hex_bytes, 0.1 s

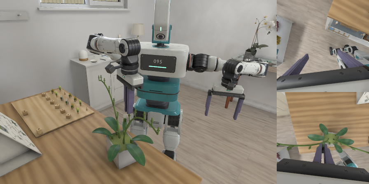R -32 387 637, -2 100 1, -52 -2 85, 9. L 435 495 779, 0 100 0, -97 0 23, 128. Base. Camera 713, 1 43 90, 100 -2 0

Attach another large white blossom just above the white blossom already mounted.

81A808812800800800FFF800800800800800800000800800800
